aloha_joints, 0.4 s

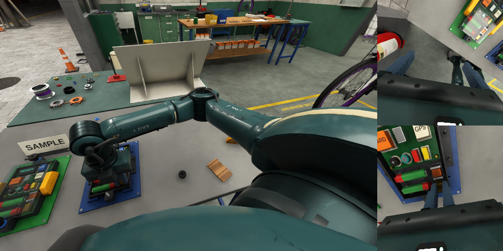R joints 73 15 -85 102 -106 95 105, 384 5 41, 0 -1 -100, -34 -94 1, 12. L joints -24 119 26 97 116 -86 19, 421 416 237, 0 0 -100, 0 -100 0, 110. Torso joints 397. Base. Head -37 44. Camera 95 -49 479, 58 -43 -69, -60 -80 0
[-0.422, 2.081, 0.450, 1.696, 2.027, -1.492, 0.326, 1.00, 1.272, 0.262, -1.481, 1.774, -1.850, 1.649, 1.840, 0.11, 0.397, 0.000, 0.000, 0.000, -0.640, 0.768]

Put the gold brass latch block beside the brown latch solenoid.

[-0.423, 2.082, 0.450, 1.695, 2.028, -1.492, 0.326, 1.00, 1.260, 0.263, -1.492, 1.769, -1.863, 1.636, 1.837, 0.00, 0.397, 0.000, 0.000, 0.000, -0.640, 0.768]
